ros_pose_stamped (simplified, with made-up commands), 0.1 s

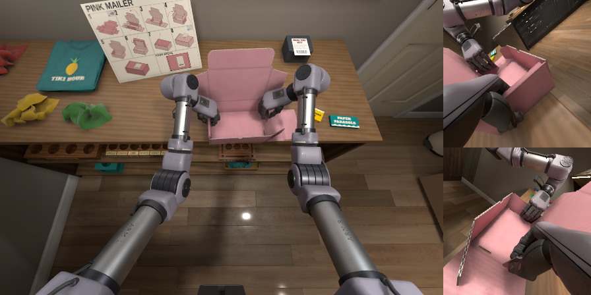R 603 -190 906, 0 5 -100, 0 100 5, 5, tips 15 33 125, 21 53 125, 5 51 126, -11 55 122, -31 59 110. L 583 55 882, 0 0 -100, 7 100 0, 3, tips 15 -40 122, 22 -60 124, 5 -58 124, -12 -57 121, -30 -58 110. Base. Head 0 69. Camera 216 0 1526, 36 0 -93, 0 -100 0
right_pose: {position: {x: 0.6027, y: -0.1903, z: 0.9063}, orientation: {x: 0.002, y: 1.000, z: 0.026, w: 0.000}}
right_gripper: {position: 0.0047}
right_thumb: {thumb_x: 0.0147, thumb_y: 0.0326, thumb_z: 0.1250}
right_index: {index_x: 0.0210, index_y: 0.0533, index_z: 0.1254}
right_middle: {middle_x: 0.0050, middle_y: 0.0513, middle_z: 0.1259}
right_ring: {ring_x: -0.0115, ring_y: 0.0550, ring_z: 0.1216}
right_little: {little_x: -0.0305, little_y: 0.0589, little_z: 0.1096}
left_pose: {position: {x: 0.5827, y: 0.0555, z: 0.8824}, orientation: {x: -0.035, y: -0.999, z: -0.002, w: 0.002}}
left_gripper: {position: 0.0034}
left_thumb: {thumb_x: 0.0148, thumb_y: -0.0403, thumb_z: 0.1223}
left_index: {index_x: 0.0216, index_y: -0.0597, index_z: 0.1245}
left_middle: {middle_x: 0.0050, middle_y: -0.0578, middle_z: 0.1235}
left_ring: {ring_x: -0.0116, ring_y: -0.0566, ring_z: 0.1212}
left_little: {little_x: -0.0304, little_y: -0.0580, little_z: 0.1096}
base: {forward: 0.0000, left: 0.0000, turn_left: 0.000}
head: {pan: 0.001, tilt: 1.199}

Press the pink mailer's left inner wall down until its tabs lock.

right_pose: {position: {x: 0.6028, y: -0.1906, z: 0.9061}, orientation: {x: 0.003, y: 1.000, z: 0.026, w: 0.000}}
right_gripper: {position: 0.0002}
right_thumb: {thumb_x: 0.0178, thumb_y: 0.0620, thumb_z: 0.1134}
right_index: {index_x: 0.0200, index_y: 0.0425, index_z: 0.1198}
right_middle: {middle_x: 0.0050, middle_y: 0.0449, middle_z: 0.1218}
right_ring: {ring_x: -0.0114, ring_y: 0.0521, ring_z: 0.1211}
right_little: {little_x: -0.0306, little_y: 0.0570, little_z: 0.1096}
left_pose: {position: {x: 0.5828, y: 0.0554, z: 0.8827}, orientation: {x: -0.035, y: -0.999, z: -0.001, w: 0.001}}
left_gripper: {position: 0.0006}
left_thumb: {thumb_x: 0.0159, thumb_y: -0.0599, thumb_z: 0.1139}
left_index: {index_x: 0.0206, index_y: -0.0435, index_z: 0.1176}
left_middle: {middle_x: 0.0050, middle_y: -0.0448, middle_z: 0.1156}
left_ring: {ring_x: -0.0116, ring_y: -0.0545, ring_z: 0.1202}
left_little: {little_x: -0.0305, little_y: -0.0579, little_z: 0.1096}
base: {forward: -0.0001, left: -0.0001, turn_left: 0.000}
